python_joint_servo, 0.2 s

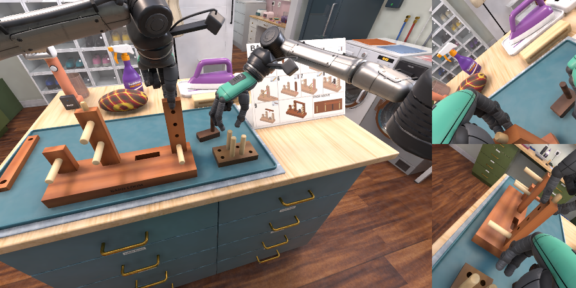R joints 102 23 -94 51 135 -84 -75, 578 -76 118, -8 3 -100, -21 98 5, 31, tips 15 24 124, 24 70 125, 6 70 125, -10 40 66, -22 40 60. L joints 110 31 -86 95 66 -90 74, 569 72 199, 0 -1 -100, -98 -21 0, 14, tips 14 -31 124, 23 -60 125, 5 -60 125, -10 -43 56, -22 -42 51. Torso joints 243. Base. Head -4 33. Camera 144 -6 416, 76 -6 -65, -7 -100 1
right.servo_j([1.789, 0.400, -1.647, 0.885, 2.351, -1.469, -1.302])
right.gripper.move(0.031)
right.move_thumb(0.015, 0.024, 0.124)
right.move_index(0.024, 0.070, 0.125)
right.move_middle(0.006, 0.070, 0.125)
right.move_ring(-0.010, 0.040, 0.066)
right.move_little(-0.022, 0.040, 0.060)
left.servo_j([1.922, 0.546, -1.499, 1.665, 1.160, -1.572, 1.298])
left.gripper.move(0.014)
left.move_thumb(0.014, -0.031, 0.124)
left.move_index(0.023, -0.060, 0.125)
left.move_middle(0.005, -0.060, 0.125)
left.move_ring(-0.010, -0.043, 0.056)
left.move_little(-0.022, -0.042, 0.051)
torso.move(0.243)
base.move(0.000, 0.000, 0.000)
head.move(-0.067, 0.577)

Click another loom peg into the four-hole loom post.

right.servo_j([1.788, 0.384, -1.650, 0.857, 2.349, -1.486, -1.303])
right.move_ring(-0.010, 0.040, 0.065)
right.move_little(-0.022, 0.040, 0.059)
left.servo_j([1.920, 0.547, -1.500, 1.665, 1.159, -1.569, 1.297])
left.gripper.move(0.000)
left.move_thumb(0.016, -0.053, 0.116)
left.move_index(0.021, -0.048, 0.121)
left.move_middle(0.005, -0.050, 0.121)
left.move_ring(-0.011, -0.043, 0.055)
left.move_little(-0.021, -0.041, 0.052)
